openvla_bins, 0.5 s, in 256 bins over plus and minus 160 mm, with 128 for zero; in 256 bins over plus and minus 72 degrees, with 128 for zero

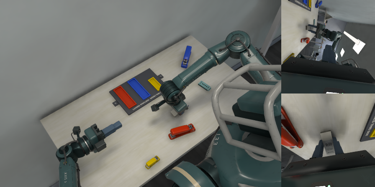R 166 69 1300, 27 39 88, -59 -66 47, 31. L -83 116 1083, 82 -48 32, -2 -59 -81, 0. Base. Camera 1124, -1 -58 -81

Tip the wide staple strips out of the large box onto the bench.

140 121 133 128 128 128 70 128 128 128 128 128 128 0 128 128 128
